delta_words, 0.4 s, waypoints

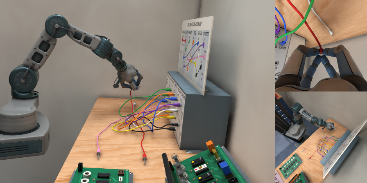R 7 302 1414, 45 66 60, -28 -53 80, 8, tips 0 -18 155, 18 0 155, 0 9 151, -9 0 152. Base. Camera 447, 1 23 97, 100 -6 0

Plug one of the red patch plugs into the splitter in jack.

R right 24 up 21 near 23 cw 22 close 8t500515491i475500485m500485489r515500489 B500500499
